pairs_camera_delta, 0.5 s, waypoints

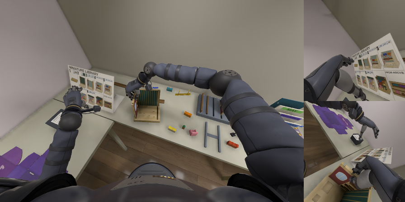R -112 -15 631, -3 63 78, -100 6 -8, 2, tips 15 36 124, 22 54 127, 4 53 124, -12 50 121, -27 49 109. L -397 -17 588, -27 1 96, 32 94 8, 96, tips 15 12 123, 21 -106 124, 4 -106 125, -13 -107 122, -28 -104 102. Base. Head 0 52. Camera 668, 0 -62 -79

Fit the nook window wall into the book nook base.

R: position x=+1 y=+5 z=+5 rotation rx=-0.4 ry=+0.4 rz=-0.4 grip=-2 thumb thumb_x=+4 thumb_y=+38 thumb_z=-20 index index_x=-3 index_y=-25 index_z=-12 middle middle_x=+0 middle_y=-8 middle_z=-4 ring ring_x=+0 ring_y=-4 ring_z=-2 little little_x=+1 little_y=-1 little_z=+0 | L: position x=+0 y=-1 z=+1 rotation rx=-0.1 ry=+0.0 rz=+0.0 | base forward=+0 left=+0 turn_left=+0.0
